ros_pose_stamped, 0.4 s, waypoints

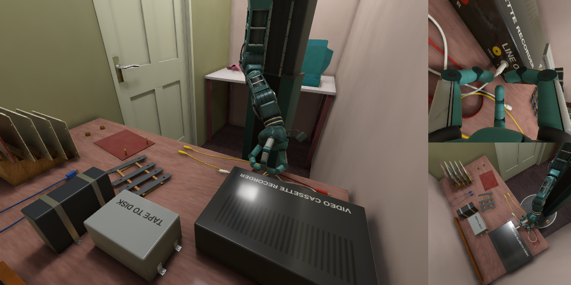R 359 253 60, 78 23 -58, 52 -75 40, 22, tips 0 -20 136, 17 10 136, -17 10 136. Base. Camera 792 462 438, -62 -59 -52, -70 72 1
pose: {position: {x: 0.3595, y: 0.2533, z: 0.0605}, orientation: {x: 0.817, y: 0.349, z: 0.457, w: 0.052}}
gripper: {position: 0.0222}
thumb: {thumb_x: 0.0000, thumb_y: -0.0197, thumb_z: 0.1363}
index: {index_x: 0.0166, index_y: 0.0096, index_z: 0.1360}
middle: {middle_x: -0.0168, middle_y: 0.0097, middle_z: 0.1365}
base: {forward: 0.0000, left: 0.0000, turn_left: 0.000}

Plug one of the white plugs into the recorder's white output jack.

pose: {position: {x: 0.3320, y: 0.2449, z: 0.0810}, orientation: {x: 0.816, y: 0.348, z: 0.458, w: 0.052}}
thumb: {thumb_x: 0.0000, thumb_y: -0.0193, thumb_z: 0.1364}
index: {index_x: 0.0165, index_y: 0.0089, index_z: 0.1358}
middle: {middle_x: -0.0172, middle_y: 0.0098, middle_z: 0.1366}
base: {forward: 0.0002, left: 0.0000, turn_left: -0.001}
